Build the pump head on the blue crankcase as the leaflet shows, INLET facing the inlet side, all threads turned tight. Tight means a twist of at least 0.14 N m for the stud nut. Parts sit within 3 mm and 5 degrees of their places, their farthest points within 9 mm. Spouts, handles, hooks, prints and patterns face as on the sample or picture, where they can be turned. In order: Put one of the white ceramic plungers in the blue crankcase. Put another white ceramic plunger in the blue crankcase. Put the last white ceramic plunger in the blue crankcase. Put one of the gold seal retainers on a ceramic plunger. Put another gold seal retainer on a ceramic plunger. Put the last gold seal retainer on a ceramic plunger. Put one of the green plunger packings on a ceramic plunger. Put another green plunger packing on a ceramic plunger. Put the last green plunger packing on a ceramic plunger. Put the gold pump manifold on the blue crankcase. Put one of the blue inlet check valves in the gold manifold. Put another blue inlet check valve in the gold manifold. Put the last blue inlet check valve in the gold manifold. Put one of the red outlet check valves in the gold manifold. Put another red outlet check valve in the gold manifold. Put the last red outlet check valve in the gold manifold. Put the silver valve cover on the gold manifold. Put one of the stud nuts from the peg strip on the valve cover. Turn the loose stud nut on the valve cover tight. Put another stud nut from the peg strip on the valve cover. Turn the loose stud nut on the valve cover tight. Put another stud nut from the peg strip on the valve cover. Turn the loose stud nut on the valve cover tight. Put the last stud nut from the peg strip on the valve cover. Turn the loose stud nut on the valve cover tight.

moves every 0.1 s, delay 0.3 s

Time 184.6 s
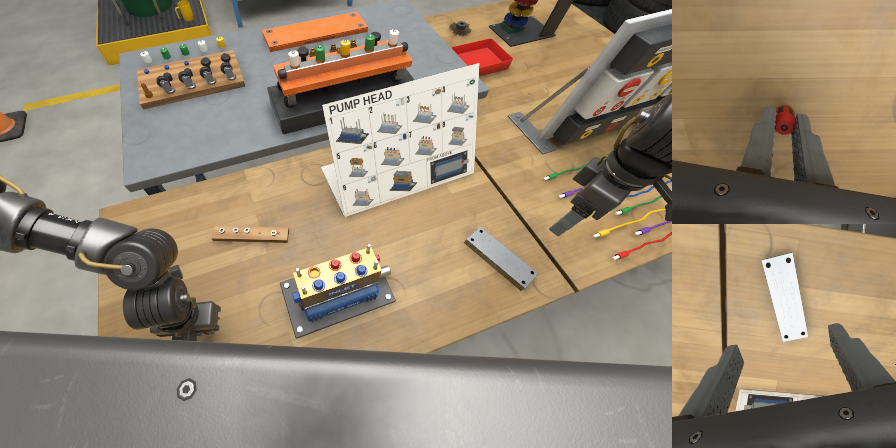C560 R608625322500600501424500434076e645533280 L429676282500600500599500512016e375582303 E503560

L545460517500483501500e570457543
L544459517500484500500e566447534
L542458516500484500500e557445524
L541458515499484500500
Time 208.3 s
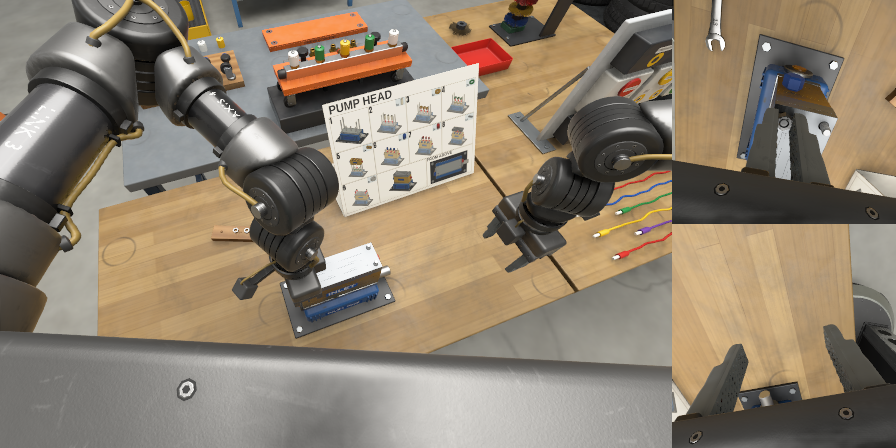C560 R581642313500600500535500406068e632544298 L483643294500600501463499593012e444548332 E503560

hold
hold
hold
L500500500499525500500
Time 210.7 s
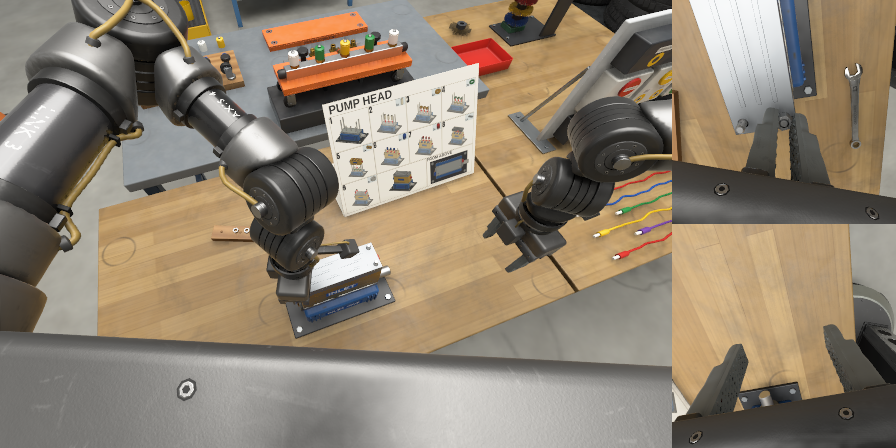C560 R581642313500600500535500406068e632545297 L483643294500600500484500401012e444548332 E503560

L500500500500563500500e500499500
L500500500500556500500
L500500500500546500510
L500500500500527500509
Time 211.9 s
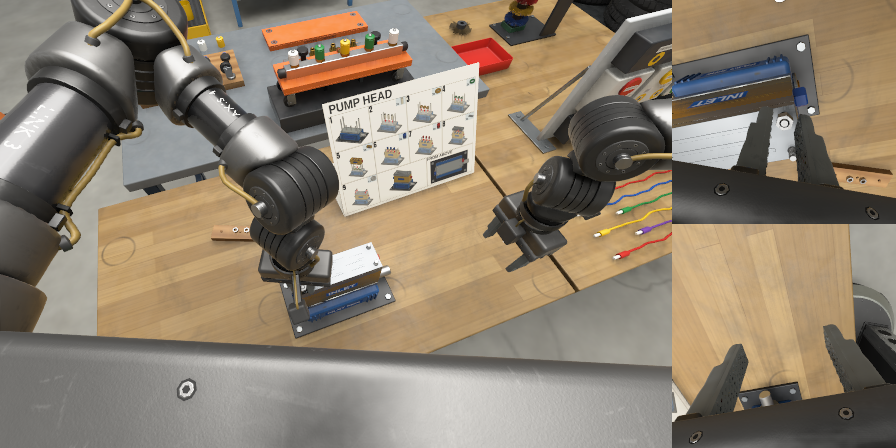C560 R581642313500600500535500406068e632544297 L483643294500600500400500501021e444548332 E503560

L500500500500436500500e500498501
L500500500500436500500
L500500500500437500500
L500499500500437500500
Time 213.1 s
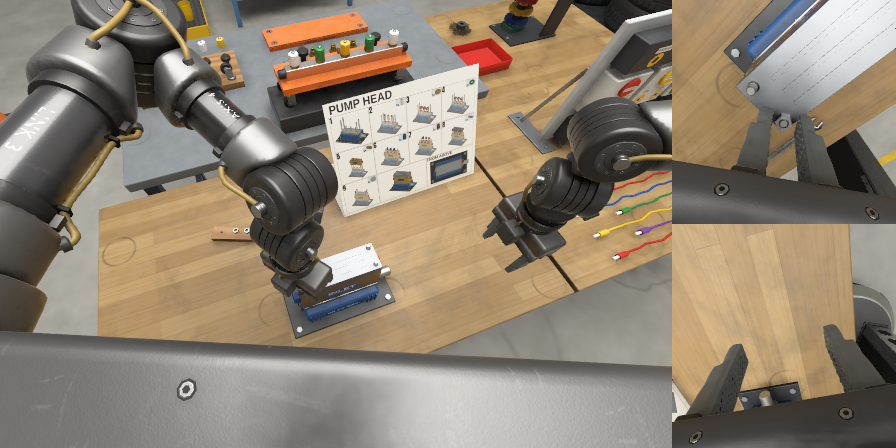C560 R581642313500600500535500406068e632545297 L483644294500600500589500454021e443549332 E503560

L500500499500437500500
L500500499500436500500e501498500
L500500500500437500500
L500500500500436500500
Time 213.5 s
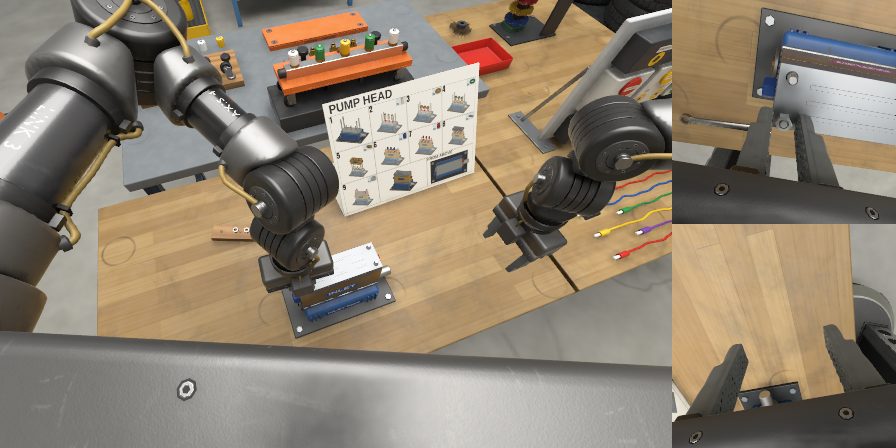C560 R581642313500600500535500406068e632544297 L483643294500600500592500540021e444548332 E503560

L500500500500438500500
L500500500500445500500
L499500500500456500479
L499500500500473500500
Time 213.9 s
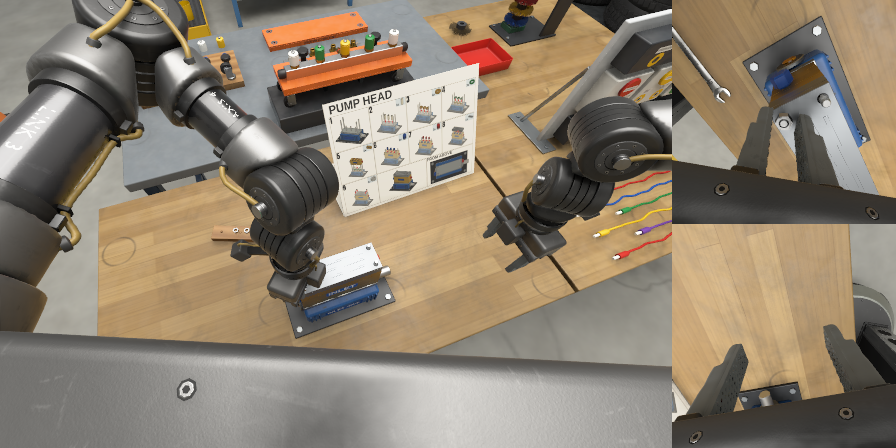C560 R581642313500600500535500406068e632545297 L483643294500600500526500596021e444549332 E503560

hold
L500500500500498500500
hold
hold
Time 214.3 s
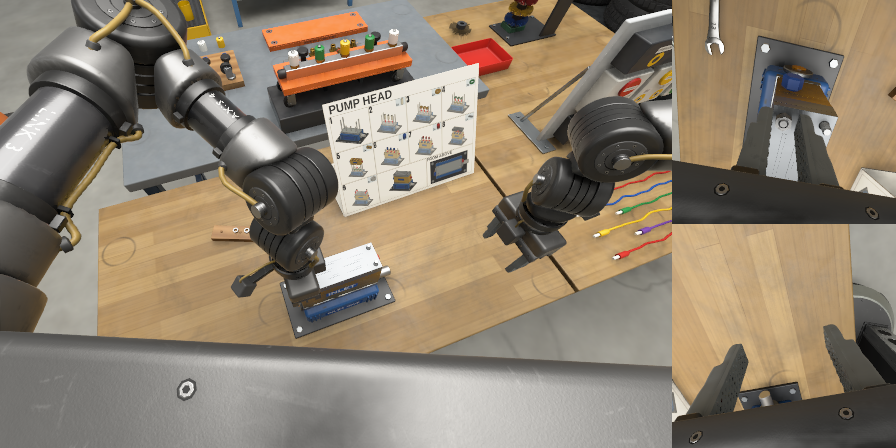C560 R581642313500600500535500406068e632545297 L483643294500600500464500593017e443549332 E503560

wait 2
L500500500500525500500e502497499
L500500500500550500500
L500500500500562500500
L500500500500563500500
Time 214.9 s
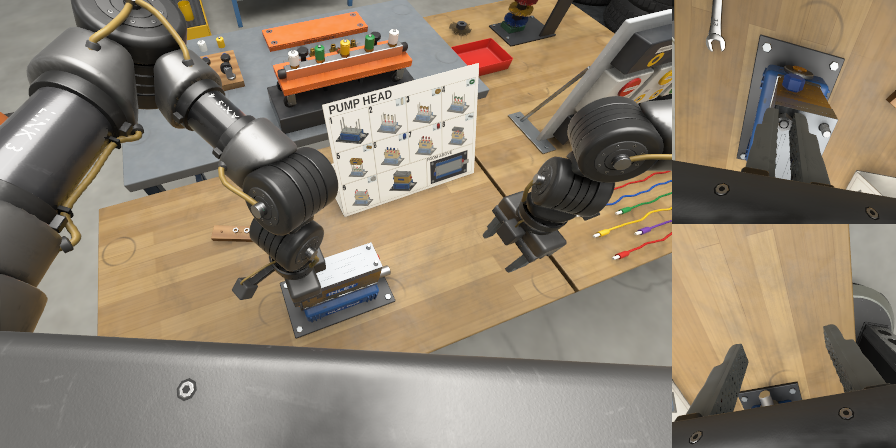C560 R581642313500600500535500406068e632545297 L483643294500600500463500593012e443549332 E503560

Re500500501 L500500500500563500500e502498500
L500500500500564500500
L500500500500563500500
L500500500500564500500
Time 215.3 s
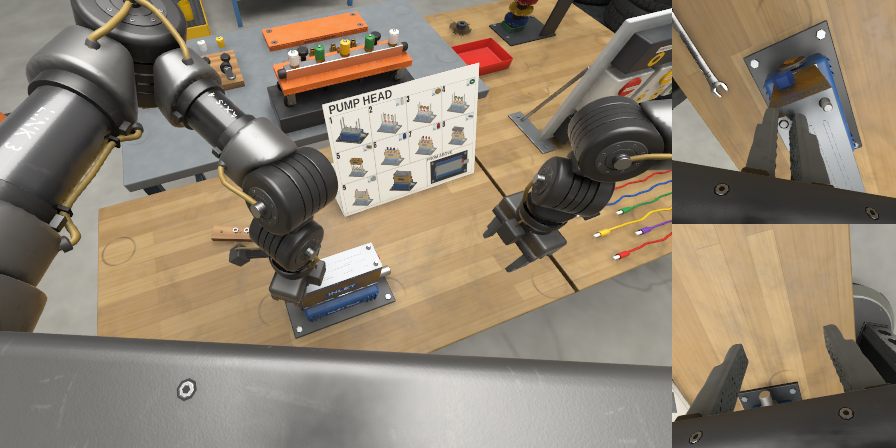C560 R581642313500600500535500406068e632544297 L483643294500600500538500592012e443549332 E503560

L500500500500564500500e501498500
L500500500500565500500
L500500500500564500500
L500500500500563500500
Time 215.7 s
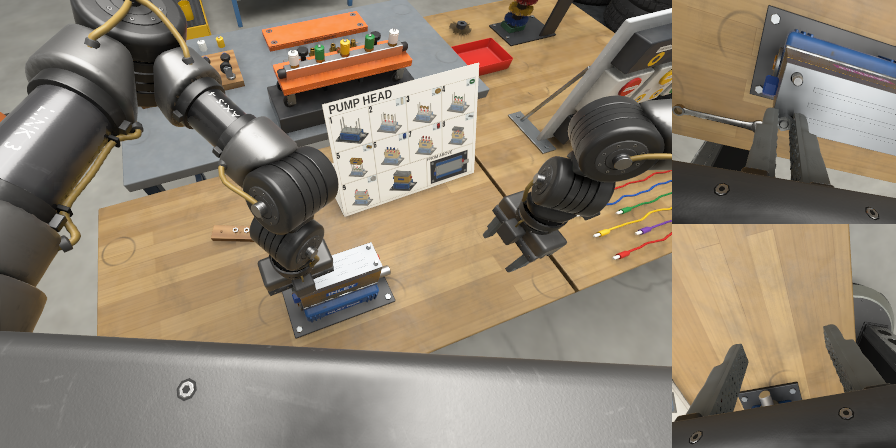C560 R581642313500600500535500406068e632544297 L483643294500600500596500529012e443549332 E503560

L500500500500564500500
L500500500500563500500e501497500
L499500500500563500500
L499500500500563500500
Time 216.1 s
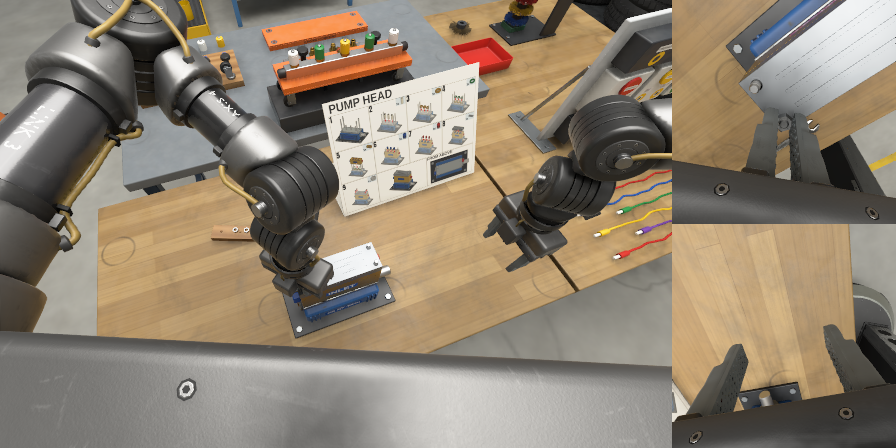C560 R581642313500600500535500406068e632544297 L483643294500600500581500442012e444548332 E503560

L499500500500564500500
L499500500500564500500e500498501
L499500500500564500500
L499500500500564500500
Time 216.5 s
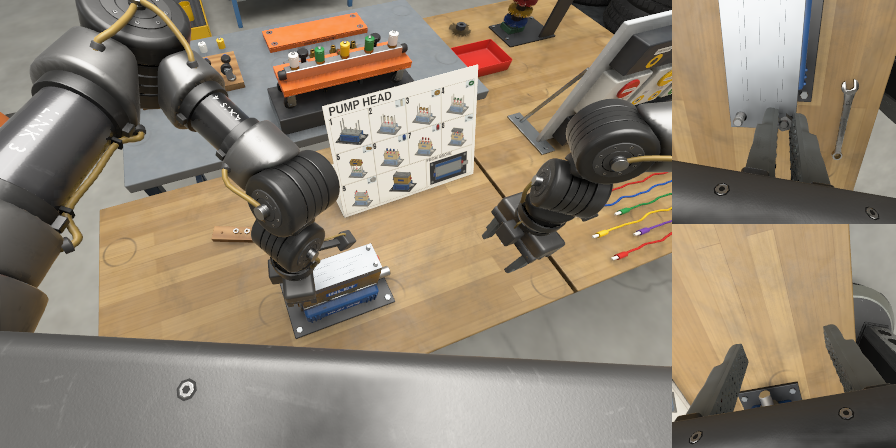C560 R580643313500600500535500406068e632545298 L483644294500600500506500400012e444549332 E503560

L499500500500564500500
L499500500500562500500e500497501
L500500500500556500500
L500500500500545500510
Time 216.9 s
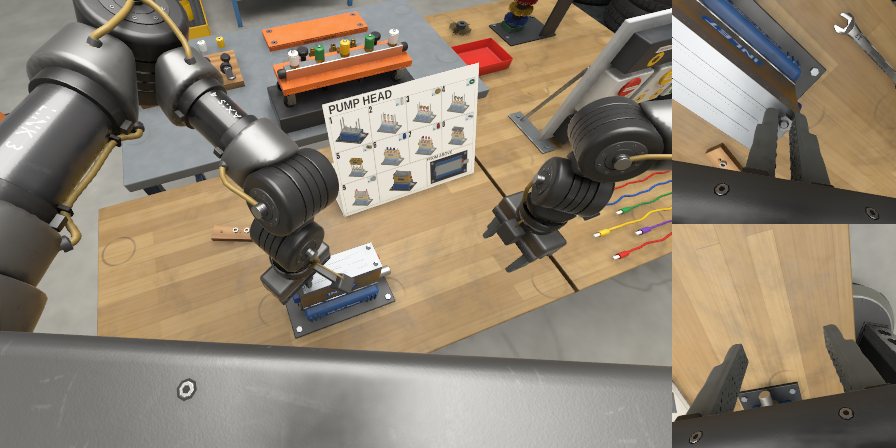C560 R580642313500600500535500406068e632544297 L483644294500600500425500434012e444548332 E503560

L500500500500526500509
L500500500500510500500
hold
L500500500500496500500
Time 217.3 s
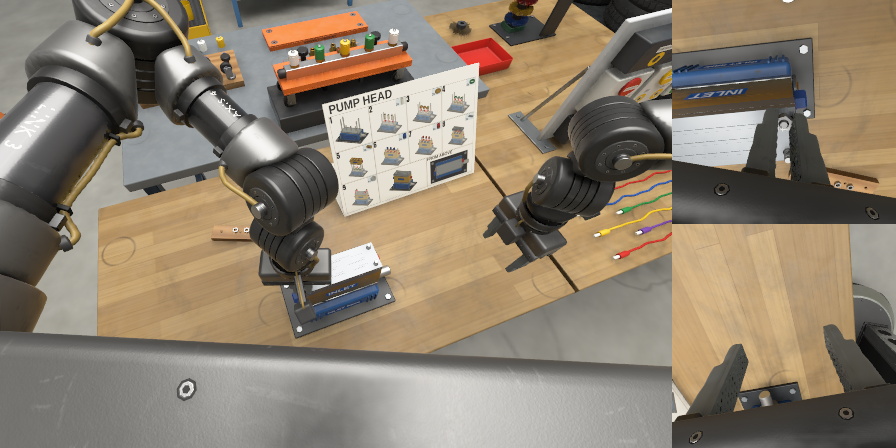C560 R581642313500600500535500406068e632544297 L483643294500600500400500505012e444548332 E503560

L500500500500475500500
L500499500500452500500
L499499500500439500500
L499500500500437500500e500499500
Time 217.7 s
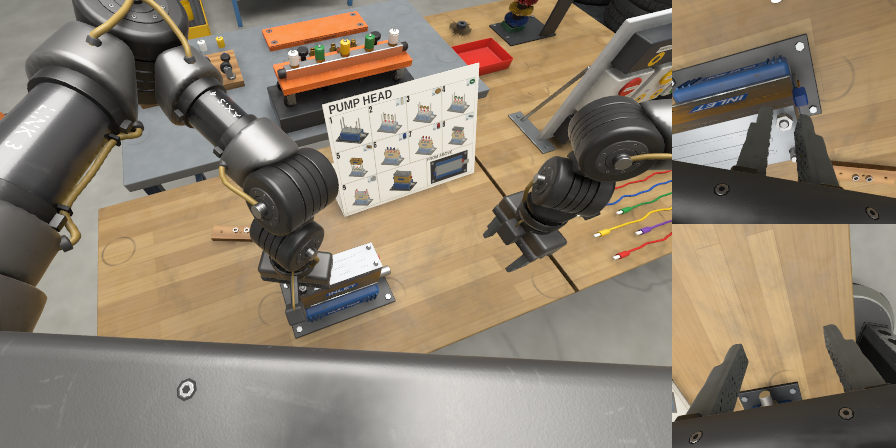C560 R581642313500600500535500406068e632544297 L483643294500600500401500512021e444548332 E503560

L500501500500437500500
L500500500500437500500
L500500500500436500500
L500500499500436500500e501497501
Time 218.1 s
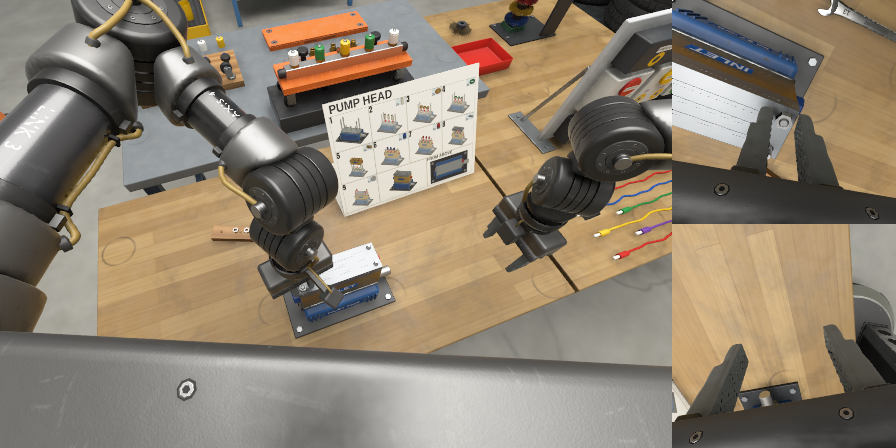C560 R581642313500600500535500406068e632544297 L483643294500600500420500440021e444548332 E503560

L500500499500437500500
L500500500500437500500
L500500500500437500500
L500500500500436500500
